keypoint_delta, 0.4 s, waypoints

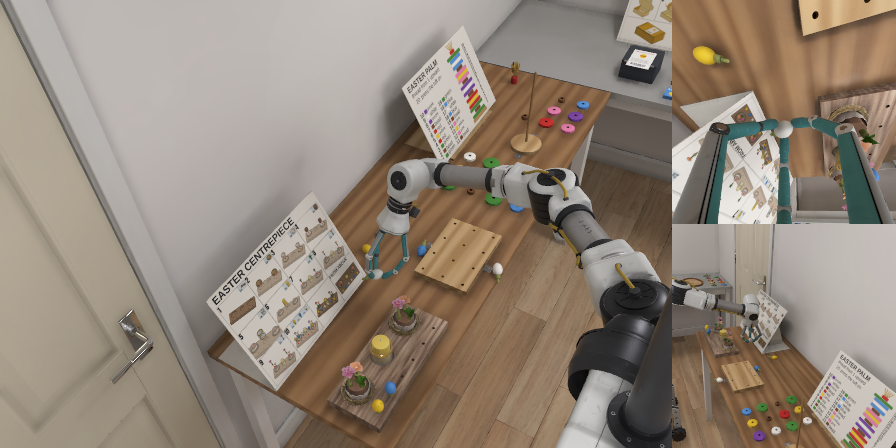R -20 1296 1107, -31 93 -21, 24 -14 -96, 23, tips 0 -17 199, 16 9 199, -16 10 199. Base. Camera 1388, -7 70 71, 100 10 0

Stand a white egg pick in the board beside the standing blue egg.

R511422471508495458478484489t500508497i489494496m511493496 B500500500
